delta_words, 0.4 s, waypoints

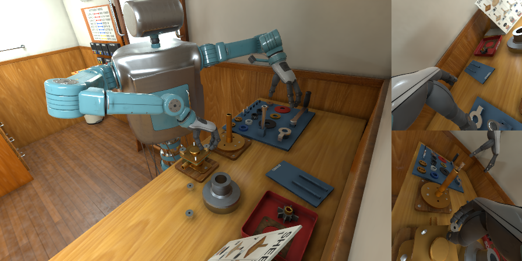R -2 457 606, 0 100 0, 99 0 16, 20, tips 15 28 125, 24 63 126, 6 63 126. L 302 345 720, 0 100 0, -44 0 90, 96, tips 15 12 123, 24 -106 124, 6 -106 125. Base. Camera 1397, -5 54 84, 100 9 0

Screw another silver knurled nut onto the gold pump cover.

R left 1 down 2 cw 25 tipleft 1 close 19t503533486i497485494m500485492 L right 0t500500500i500501500m500500500 B500500500
